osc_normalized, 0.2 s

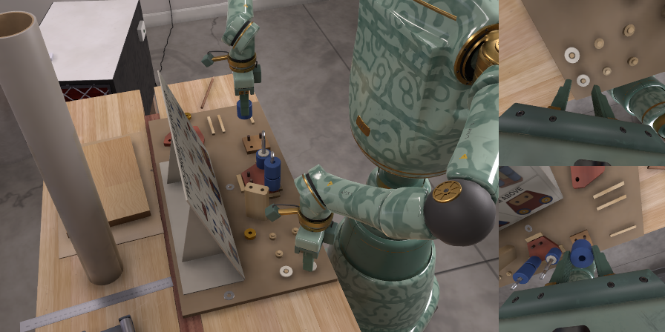R 369 -218 152, 0 -1 -100, -25 -97 1, 39. L 370 219 60, 1 1 -100, -65 -76 -1, 39. Base. Camera 679 791 959, -21 -68 -70, -94 33 -3

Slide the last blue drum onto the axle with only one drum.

[0.008, 0.261, 0.136, 0.000, 0.000, 0.000, 1.00, 0.000, 0.000, 0.000, 0.000, 0.000, 0.000, 0.30, 0.000, 0.000, 0.000]
